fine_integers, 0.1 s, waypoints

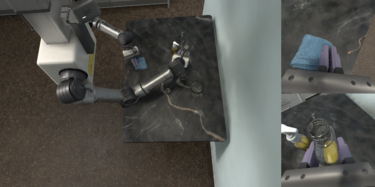R 583 136 92, 31 81 -50, 93 -36 0, 43. L 275 126 28, 29 -71 -65, -93 -37 -1, 4. Base. Camera 472 -687 1464, -10 38 -92, 99 0 -11
58342,13632,9227,-19150,-13144,-11022,4299,27476,12586,2758,20609,-14003,9587,377,0,0,0

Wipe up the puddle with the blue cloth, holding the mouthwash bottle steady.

58261,13622,9191,-19090,-13139,-11050,4015,26287,9582,2558,20594,-13975,9489,0,-6,9,0
